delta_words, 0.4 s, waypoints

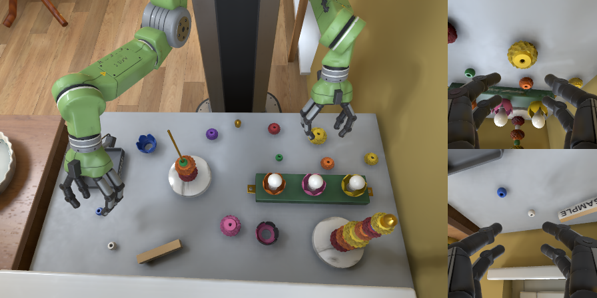R -334 628 168, -15 80 -58, 97 0 -25, 56, tips 18 -36 147, 18 36 147, -18 36 146, -18 -36 146. L 234 674 368, 3 89 -45, 100 0 7, 61, tips 18 39 147, 18 -39 147, -18 -39 146, -18 39 146. Base. Camera 753, -5 90 43, 100 5 0

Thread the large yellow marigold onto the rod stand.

R right 0 open 1t500499500i500500500m500500500r500500500 L left 1 down 31 away 3 close 7t500496499i500505500m500505499r500495500 B500500500
